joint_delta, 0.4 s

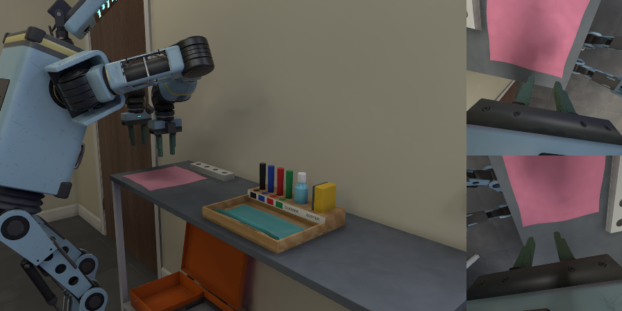R joints -45 140 58 130 -88 65 -5, 370 -163 133, 1 2 -100, 100 0 1, 39. L joints 107 26 -90 121 -96 89 4, 372 60 137, 1 -3 -100, -100 0 -1, 39. Torso joints 440. Base. Camera -350 -1407 452, 62 75 -23, 77 -64 0

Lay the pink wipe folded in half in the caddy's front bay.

R500497499500500500497500 L500497500497500501500500 B486518500
